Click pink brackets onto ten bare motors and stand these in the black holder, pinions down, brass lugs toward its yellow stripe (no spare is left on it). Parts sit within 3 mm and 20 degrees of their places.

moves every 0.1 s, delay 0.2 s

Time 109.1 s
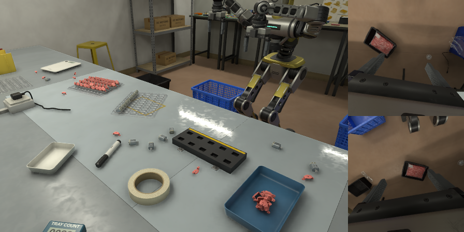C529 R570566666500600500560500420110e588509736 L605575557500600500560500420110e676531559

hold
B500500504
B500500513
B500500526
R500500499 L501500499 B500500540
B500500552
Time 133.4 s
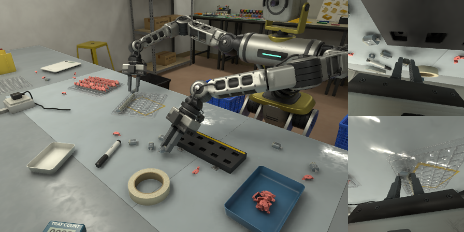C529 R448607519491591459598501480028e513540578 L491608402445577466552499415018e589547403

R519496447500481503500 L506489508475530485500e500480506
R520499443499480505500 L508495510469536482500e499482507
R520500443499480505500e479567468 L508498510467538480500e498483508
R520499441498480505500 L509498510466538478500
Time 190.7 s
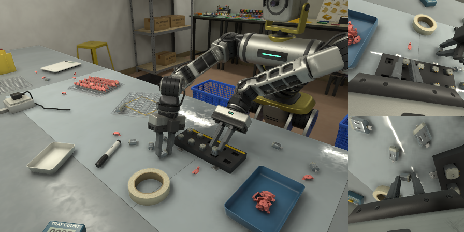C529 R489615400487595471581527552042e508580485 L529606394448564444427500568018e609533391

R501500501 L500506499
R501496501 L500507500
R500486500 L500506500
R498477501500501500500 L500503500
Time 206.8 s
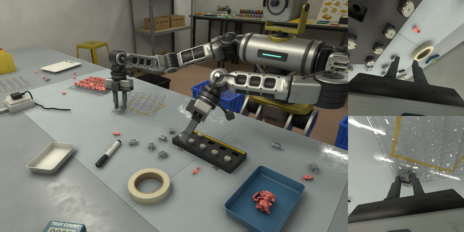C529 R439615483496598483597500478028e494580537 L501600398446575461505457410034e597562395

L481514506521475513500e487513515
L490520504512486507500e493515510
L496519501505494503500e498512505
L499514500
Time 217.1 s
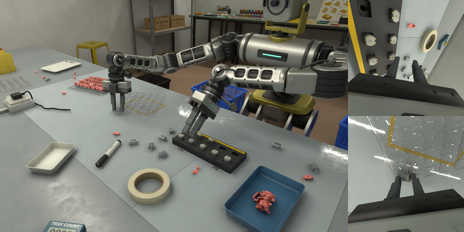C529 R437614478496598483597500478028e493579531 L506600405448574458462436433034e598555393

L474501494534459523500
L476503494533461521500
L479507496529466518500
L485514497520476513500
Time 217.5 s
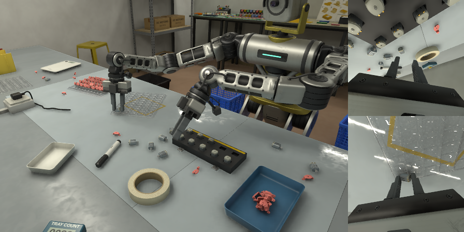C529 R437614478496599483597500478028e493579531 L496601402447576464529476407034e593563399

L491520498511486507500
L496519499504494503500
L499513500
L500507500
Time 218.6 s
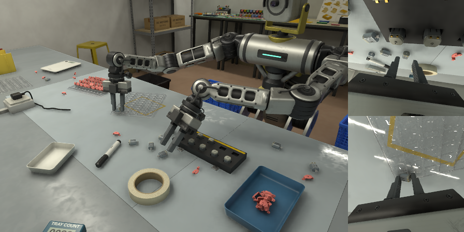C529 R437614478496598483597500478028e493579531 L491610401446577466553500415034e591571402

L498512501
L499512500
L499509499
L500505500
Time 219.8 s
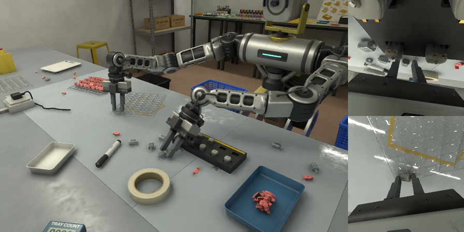C529 R437614478496598483597500478028e493579531 L491616402446577466553500415018e591573403

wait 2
R500499500 L499498500
R500495500 L499494500
R500485500 L500485500
R502477498500499500500 L501476500499501500500
R507474489499495501500 L504471499496504498500
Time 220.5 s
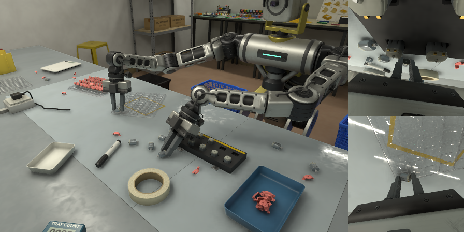C529 R437613478496599483597500478028e493577531 L491614402446577466553500415018e591572403

R515478478499491502500 L509472499491509495500
R524487465499487503500 L518480498483520490500
R530495455498483503500 L527489496475530485500e520481478
R534499449498480504500 L533495495469536482500e522479477
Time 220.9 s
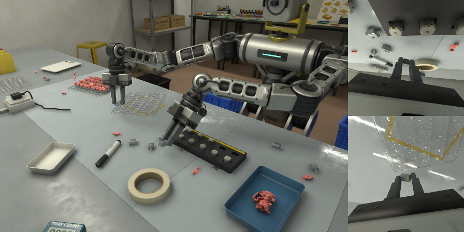C529 R441603472496598482599502487028e492575527 L493602401446576464544489411018e593565399

R535500449498480504500 L536497496467538479500e525478478
R534500449498480505500 L537499496466538477500
R534500448498480505500 L536499495466538477500
R535500448498481505500 L536498496466538476500e523472487
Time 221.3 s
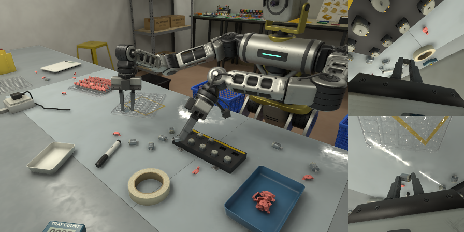C529 R456603450496598478599508515028e494578517 L508600400446573459486444418018e603556390

R535500449498481505500 L536498496466537475500e522469490
R534499449497480505500 L536498496466536474500e519470494
R534500449498480505500 L536499495466536473500e519471496
R534500449498481506500 L536498495466536472500e520469498
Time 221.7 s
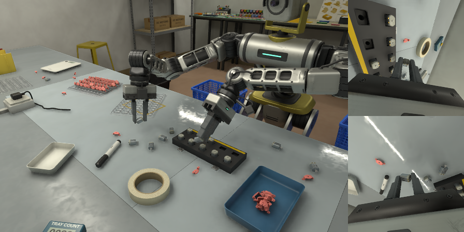C529 R471603428495597475589516542028e497578503 L523599398447570452431431476018e613544385

R533501451498482506500 L536498496467535472500
R528506459498484505500 L533501496469531473500
R521512468498488504500 L529504496473527476500
R512520482499493502500 L519511498482519483500
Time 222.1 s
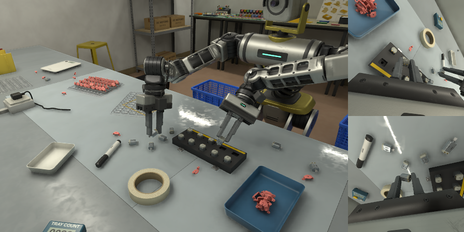C529 R485603407495596471572524565028e504575488 L539598396447566446416469545018e620532385

R505524493 L510517499490510490500
R501522499 L504516500496504496500
R499515501 L501511500
R499508501 L500506500
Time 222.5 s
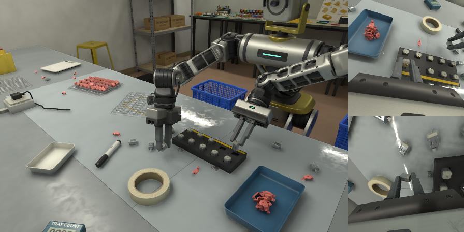C529 R489612400495595469566526571028e507579485 L546604395448564443426501568018e620531385

R499505500
hold
hold
hold
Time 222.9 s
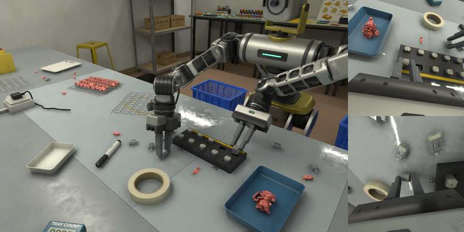C529 R489615400495595469566526571028e507580486 L546606395448564443427500568018e620532385

hold
hold
R501500500
hold
hold
R500500501
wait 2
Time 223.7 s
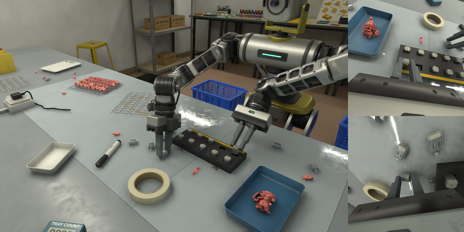C529 R489615400495595469566526571028e507580486 L546606395448564443426500568018e620532385

hold
L500501500
L500503500
L500504499
L500506499
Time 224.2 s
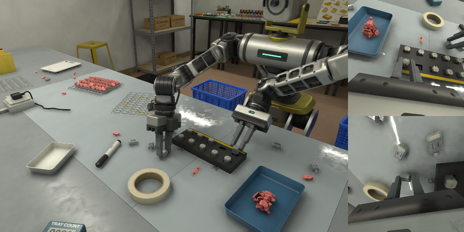C529 R489615400495595469566526571028e507580486 L546607395448564443427500568018e620533385

L500507500
L500506500
L500503500
L500502500
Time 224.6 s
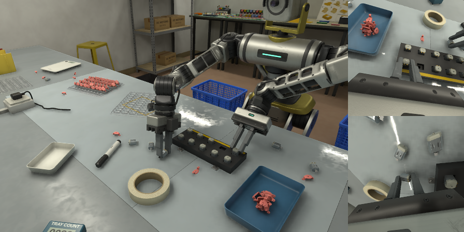C529 R489615400495595469566526571028e507580486 L546609395448564443426500568018e619534385

hold
hold
R500500500500500500515 L500500500500500500511
hold
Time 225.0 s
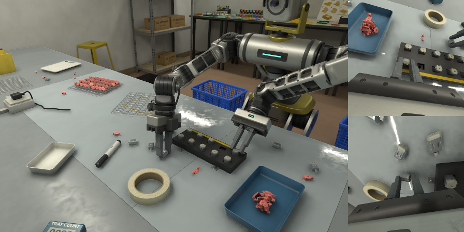C529 R489615400495595469566526571028e507580486 L546609395448564443426500568018e619535385

R501502501500500500500
hold
hold
hold
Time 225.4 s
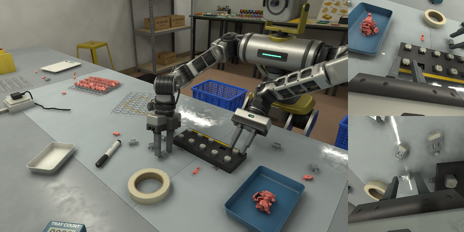C529 R489615400495595469566527570042e507580486 L546609395448564443426500568029e619535385

R501502500
R501500500 L500498500
R501497500 L500494500
R500488500 L499486500501499500500
R499478501 L497480501503497502505
R497472503 L490480502509490508500
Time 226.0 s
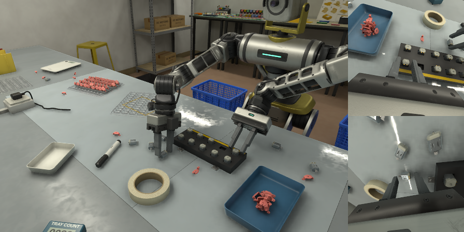C529 R489613400495595469566526571043e506579486 L546606395448564443426500567029e620533385

R493472506 L483484502515482515500e495502501
R483478515e493493506 L474491502522473522500
R473486525e489498517 L469498504528466526500
R464495533 L466501505530463528500
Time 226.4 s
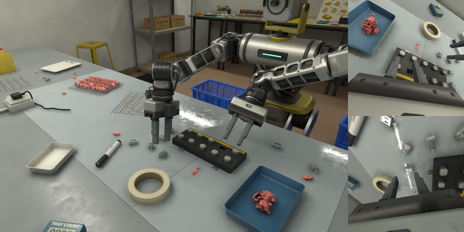C529 R486602404495595469566527570043e504574487 L539599396449565444415471544034e618534385

R460498537 L466501505530463529500
R458501539 L467501504529462529500
R458501539 L467501504529461528500
R460501537 L466500504529461527500e477524512
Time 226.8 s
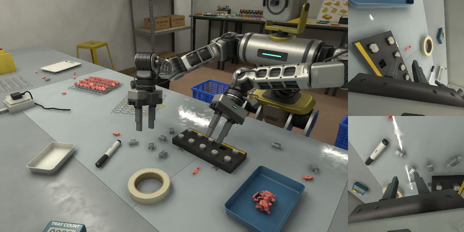C529 R470600419495595469566527570043e498574498 L525600398451569447430432476034e609547387

R464500533 L466500504529461527500e476522515
R474500525e495497509 L466500505528460527500e476522517
R483500516e497498507 L466501505528460527500e476521520
R492500507 L467501504527460527500
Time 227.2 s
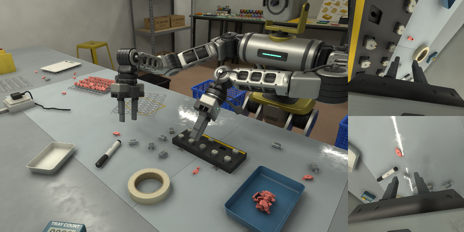C529 R454600433495595469566526571043e495573507 L508600400454573450498443418034e599557393

L467501504527460526500
L469503504525462523500
L474507504521467520500
L482514503514478514500
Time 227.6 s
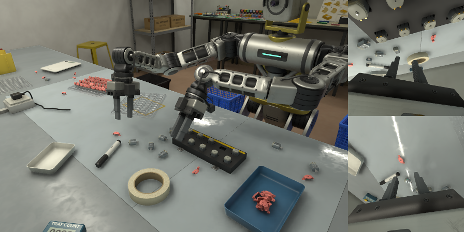C529 R453600435495595469566527571043e494572508 L496601401456576452555481419034e588565404

L490519501507488508500
L496518500
L499512500500499501500
L500505500
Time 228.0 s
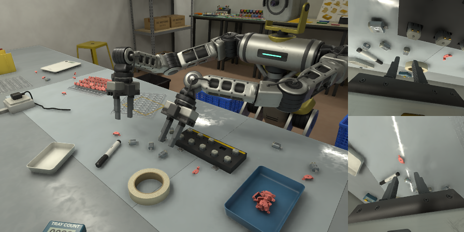C529 R453600434495595469566527570043e494572507 L491608402457577453573500432034e585570410

L500502500
hold
hold
hold
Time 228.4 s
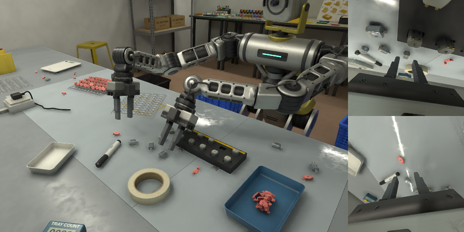C529 R453600434495595469566527570043e494572507 L491610402456576453573500432034e585571410

L500502500
L499505500
L499509500e499500501
L499512500
L499511500
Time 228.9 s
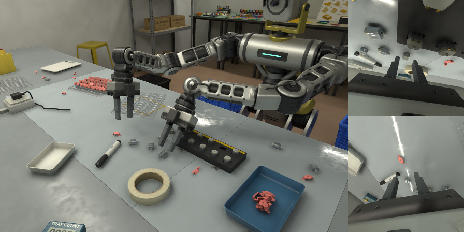C529 R453600434495595469566527570043e494572507 L491612402456577453573500432034e585571411

L500509501501500500500
L500504500
L500502499
hold
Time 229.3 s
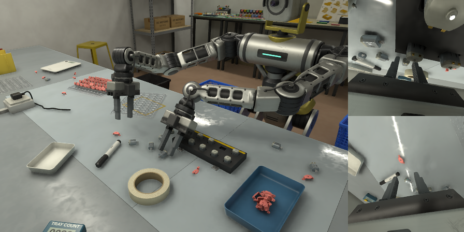C529 R453600434495595469566527570043e494572507 L490615402456577453573500432034e585572411

hold
L500500500500500500466
hold
hold
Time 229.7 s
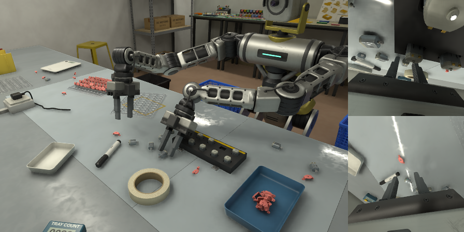C529 R453600434495595469566527570043e494572507 L490616402456577453573500432032e585572411

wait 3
L500497500
L500493500
L500484500
L500475500499501499500
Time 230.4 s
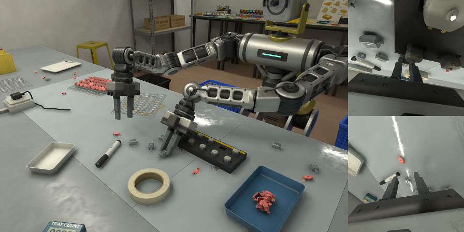C529 R453600434495595469566527570043e494572507 L490615402456577453573500432018e585572411

L504471500496506497500
L509472500492513493500
L517480500485524486500
L523489500478534479500e517485477
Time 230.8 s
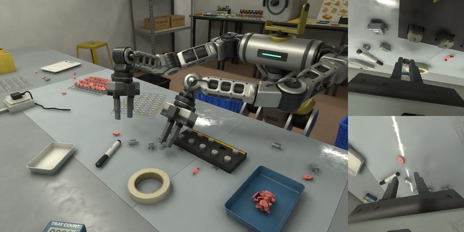C529 R453600434495595469566527570043e494572507 L492605402456576453569495428018e586567408

L528496500473540475500e520481475
L530499500471542474500e521480476
L531499501471542473500e520480479
L530499501471542472500e519478483
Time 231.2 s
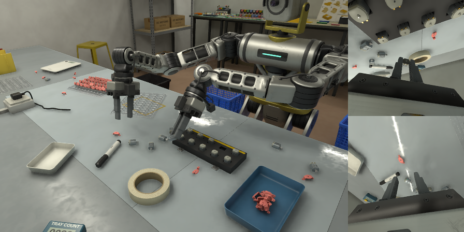C529 R453600434495595469566527570043e494572507 L502600402454574450518453414018e594559398

L530499501470542471500e517474487
L530499500469541471500e516472490
L530498500469540471500
L531498500469540471500
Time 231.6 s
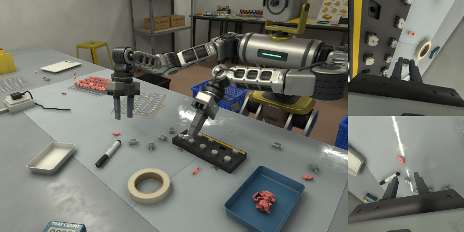C529 R453600434495595469566527570043e494572507 L515600402452570448448429452018e602549391

L531499501469540470500
L529498501469538470500
L527500500470535472500e511470503
L525504500473532475500
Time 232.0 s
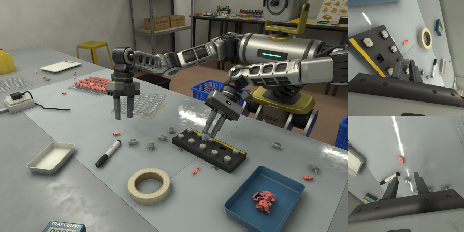C529 R453600434495595469566527570043e494572507 L528599403450567445414455524018e609537389

L518511500481522482500
L510516500490512489500
L503516500496505495500
L501512500
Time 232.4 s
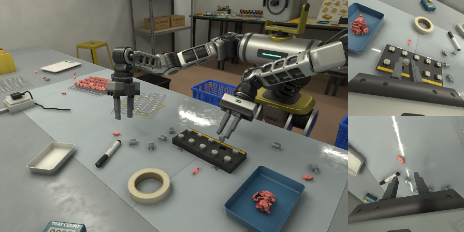C529 R453600434495595469566527570043e494572507 L537602403448564443425497566018e610531390

hold
L500502500
hold
hold
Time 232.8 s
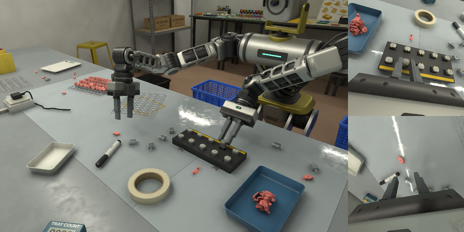C529 R453600434495595469566527570043e494572507 L538606403448564443426500568018e609532390

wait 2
L499501500
L499503500
L500504500499501500500
L500506500
L500507500500500500500
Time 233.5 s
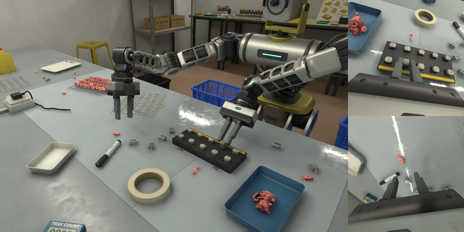C529 R453600434495595469566527570043e494572507 L537607403448564443427500568018e609533390

L500506500
L500503500
hold
hold
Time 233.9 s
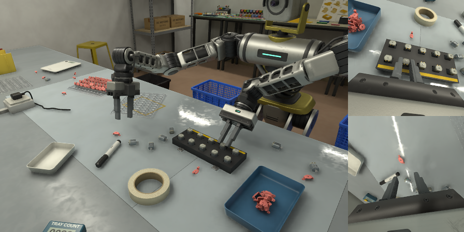C529 R453600434495595469566527570043e494572507 L537609403448564443427500568018e608535390

hold
R498501500501507498488 L500500500500500500511
R496501500501516495500
R493502499502530492500
R490503499503542489500
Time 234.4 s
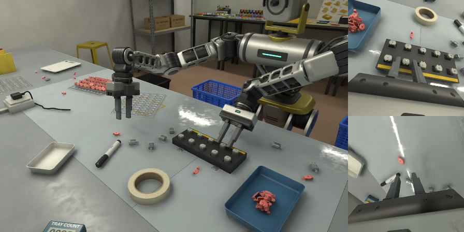C529 R452601435495595470574524563031e495572506 L537609403448564443427500568029e608535390

R488503499503550488500 L500498500
R488504499503552488500 L501494499
R489506499502548490500 L504488498502499500500
R491510499502540493500 L510484495506497500500
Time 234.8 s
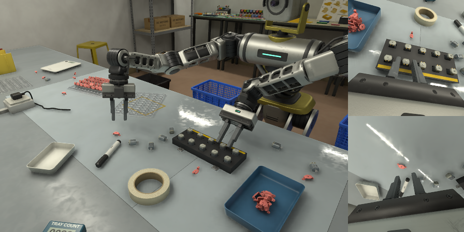C529 R447602434494597479600506501031e497567498 L538608403448564443427501568029e609534390

R494516500502527496500 L523486487513492498500
R497520499501514498500 L536490479520487497500
R499518500 L547495474525483496500e562496482
R499512500 L552499472527481495500
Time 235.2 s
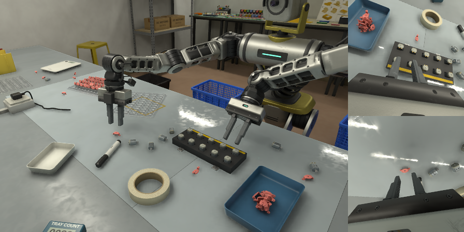C529 R445609434493598484591500459031e499566493 L549602396457577452418489555029e623530385

L553501471526479493500
L553501470525478491500
L554501471524477489500
L553501472522476488500
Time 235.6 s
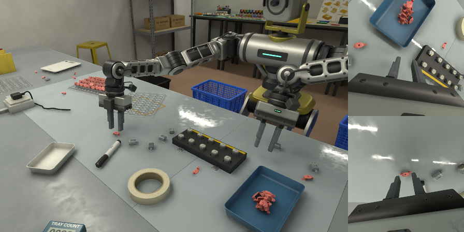C529 R444611434493598484591500460031e499567493 L569602385475593472405482526029e650533380

L547504474519478488500e526508502
L539508478515482489500e516506502
L526515486509488492500e507506500
R500500500 L513520493504494495500
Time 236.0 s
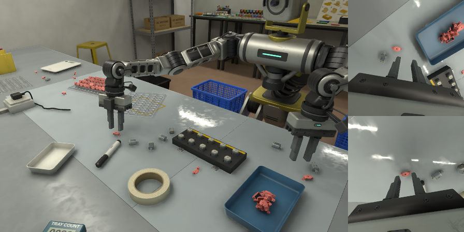C529 R444611434493598484592500460031e499567493 L589604374495600496400495492029e662537381

L505517498
L501512499
L500506500
L500502500500500500500
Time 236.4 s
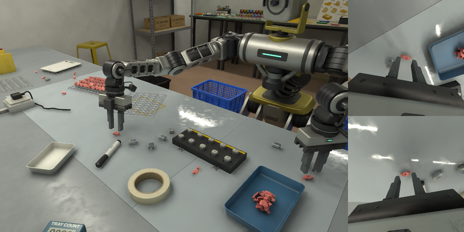C529 R444611434493598484592500460031e499567493 L593611372500600500401500486029e663540380

hold
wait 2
R500503500 L500503500
R500506499 L500506500500501500500
R499510499 L500509500
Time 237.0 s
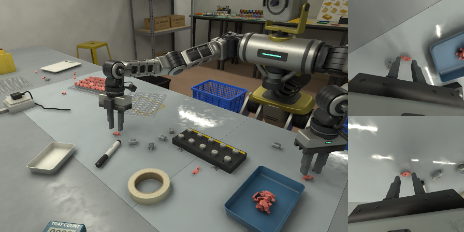C529 R444612434493598484592500460031e499567493 L593612372500600500401500486029e662540380

R499511499 L500511501501502500500
R500510499 L500510501
R500507499 L500507500
R500504500
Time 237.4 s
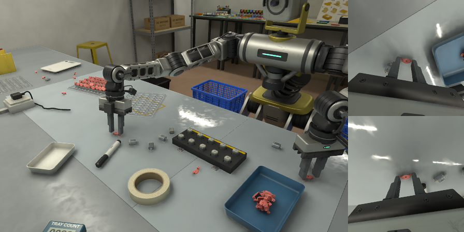C529 R444616433493598484591500460031e500568492 L593616373500600501401500489029e662542380

L500501500
hold
hold
R500502500500501500470 L500500500500500500471
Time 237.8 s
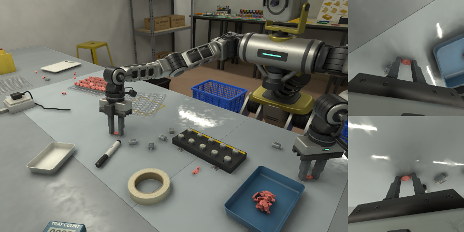C529 R444616433493598484592500460031e500569492 L593617373500600501401500489029e662542379

hold
hold
hold
hold
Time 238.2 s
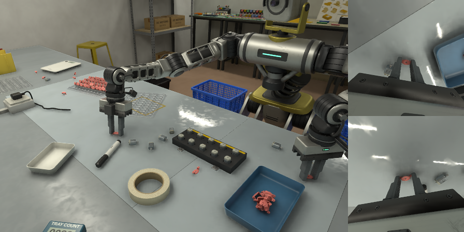C529 R444617433493598483591500459030e500569492 L593617373500600501401500489023e662542379

hold
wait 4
R499499501 L499498499
R499495501 L499495499
R500484500 L500486500
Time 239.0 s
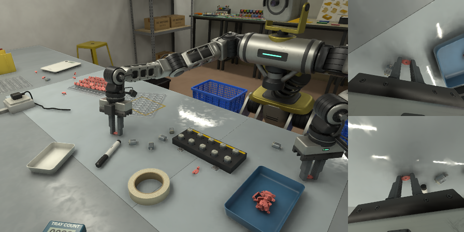C529 R444616433493598483591500459023e500569492 L593617373500600501401500489023e662542379

R502475500501497501500 L500479501
R506473503502489501500 L494475505500502500500
R511477506504478501500 L486475509500505500500e489486501
R519486511506464502500 L473482517500511500500e475485499
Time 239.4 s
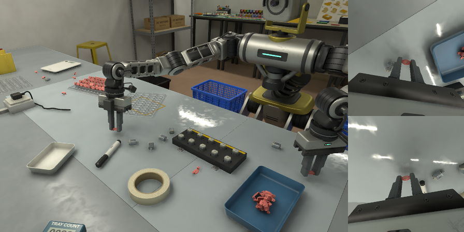C529 R445609434493598484593501462023e499566493 L592610373500600501401500489023e662540380

R526494514507452503500 L462490524500515500500e463488498
R528499516507445502500 L455496530500518500500e454491499
R529500516507443500500 L452498531500519500500e450492502
R530499516507443499500 L451499531500520501500e449495505
